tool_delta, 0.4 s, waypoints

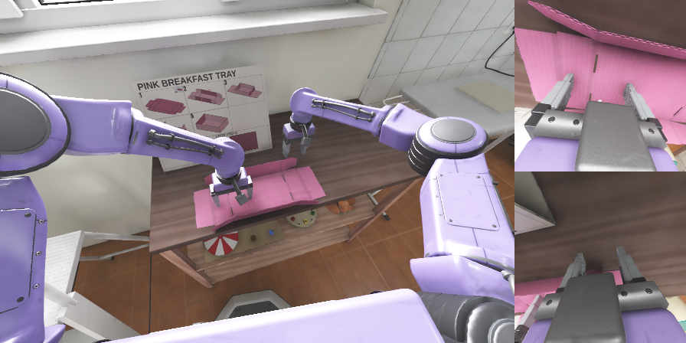R 139 542 513, 0 100 0, 96 0 27, 60. L -77 561 323, 0 100 1, 96 0 27, 94. Base. Camera 574, 0 79 61, 100 0 0

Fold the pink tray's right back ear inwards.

R432515510500500500500 L500500517500499500501 B500500500
